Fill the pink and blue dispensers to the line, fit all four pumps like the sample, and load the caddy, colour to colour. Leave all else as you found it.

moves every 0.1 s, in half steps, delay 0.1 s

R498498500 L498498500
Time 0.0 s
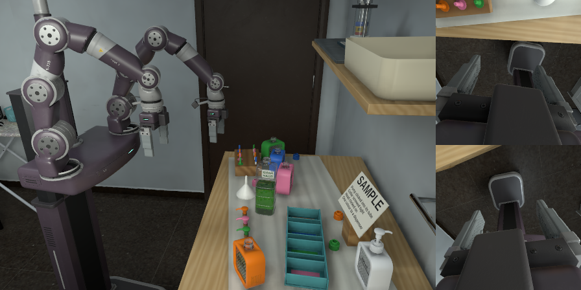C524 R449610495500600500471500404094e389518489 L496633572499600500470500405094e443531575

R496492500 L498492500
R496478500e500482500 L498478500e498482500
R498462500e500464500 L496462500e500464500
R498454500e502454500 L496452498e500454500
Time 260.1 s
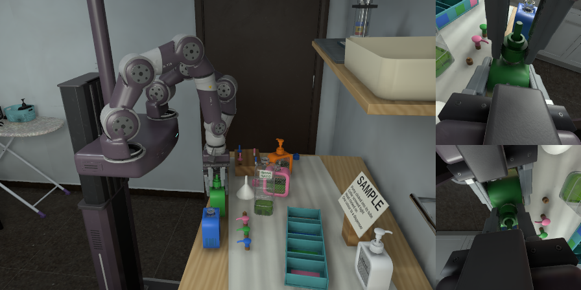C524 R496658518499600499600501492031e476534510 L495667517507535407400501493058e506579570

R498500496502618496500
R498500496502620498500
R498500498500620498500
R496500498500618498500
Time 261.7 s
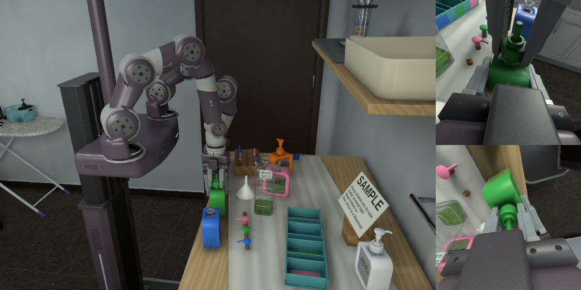C524 R496658518499600499407499536031e476534509 L494666517507534406400502493058e506579570

R500500502500570498500
R500500500500528498519
hold
hold
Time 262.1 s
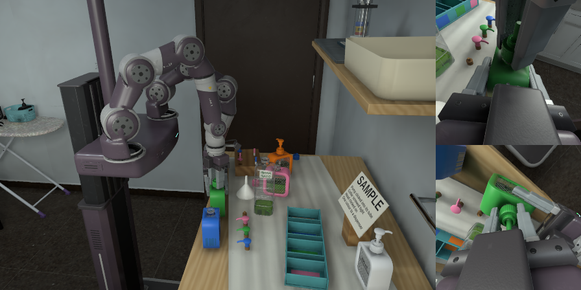C524 R496658518499600499437500578031e476534510 L495666517507534406400502493058e506579570

R498500500
hold
hold
hold
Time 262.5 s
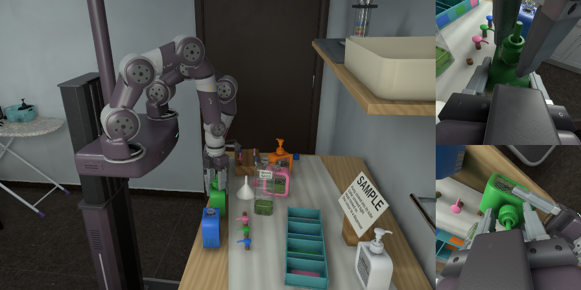C524 R496658518500600500437500578050e476535510 L495666517507535406400501493058e506579570

R498498500500454500500
R498498498500410500500
R498498498500388500500
R498500498502388500500
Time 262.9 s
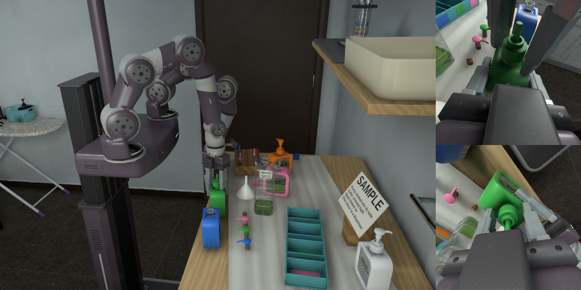C524 R496658518500600499417500555050e476535510 L495666517507535406400501493058e506579570

R498500500502388500500
R498500500500388500500
R498498500500388500500
R498498498500388500500
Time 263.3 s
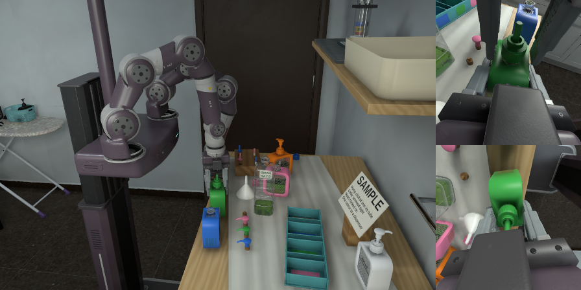C524 R496659518500600500403500478050e476535510 L495666517507535406400501493058e506579570

R498498498500388500500
R498498498500386500500
R498498500500386500500
R500498500500388500500
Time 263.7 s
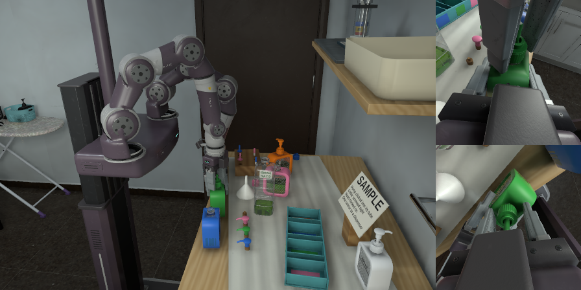C524 R496658518500600500449500414050e476535509 L495666517507535406400501493058e506579570

R500500500500388500500
R498500500500390500500
R498498500500388500500
R498498500500388500500
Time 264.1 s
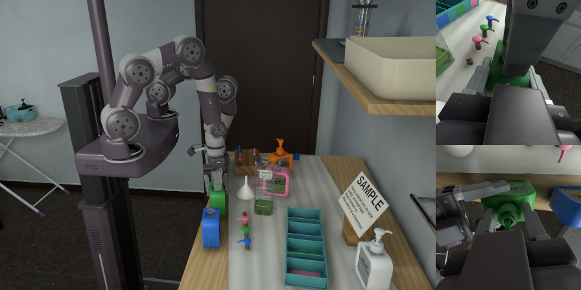C524 R496659518500600500527500404050e476535509 L495666517507535406400501493058e506579570

R498498500500388500500
R498500500500388500500
R500498500500388498500
R498498498500390498500
